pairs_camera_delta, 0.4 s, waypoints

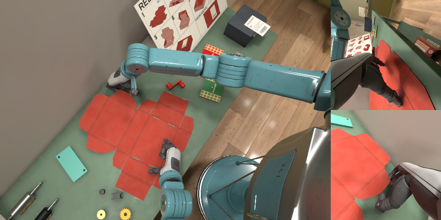R -151 -63 822, 16 47 87, -95 -17 27, 30, tips 16 16 107, 16 78 108, 6 44 74. L -21 158 748, -53 1 85, -43 86 -28, 72, tips 15 13 123, 15 -105 124, 6 -44 74. Base. Camera 770, 0 -32 -95

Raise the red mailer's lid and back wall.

R: position x=+26 y=-12 z=-64 rotation rx=-7.5 ry=-3.5 rz=-7.3 grip=-1 thumb thumb_x=-1 thumb_y=+0 thumb_z=+0 index index_x=+1 index_y=-2 index_z=+0 middle middle_x=+0 middle_y=-1 middle_z=+0 | L: position x=-1 y=+7 z=+13 rotation rx=-1.5 ry=+0.8 rz=-0.7 grip=-14 thumb thumb_x=+11 thumb_y=-17 thumb_z=+4 index index_x=+6 index_y=+15 index_z=+4 middle middle_x=+0 middle_y=+0 middle_z=+1 | base forward=+0 left=-1 turn_left=+0.0
